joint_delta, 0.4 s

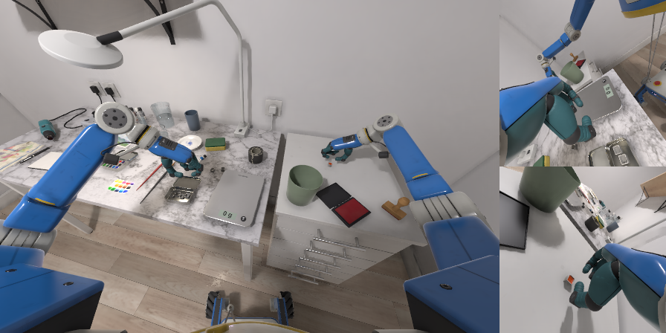R joints 45 47 -15 54 90 -84 -82, 665 -352 31, 16 5 -99, 23 97 9, 12, tips 18 28 106, 17 67 108, 6 44 74. L joints 33 55 -13 111 102 -90 -42, 472 186 137, 0 -9 -100, 0 100 -9, 13, tips 17 -27 107, 17 -67 108, 6 -44 74. Torso joints 475. Base. Head 0 45. Camera 135 0 518, 71 0 -71, 0 -100 0

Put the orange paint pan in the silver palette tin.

R484495501506499508491501t500500500i500500500m500500500 L500500500500500500500501t500500500i500500500m500500500 B500500500 E500500
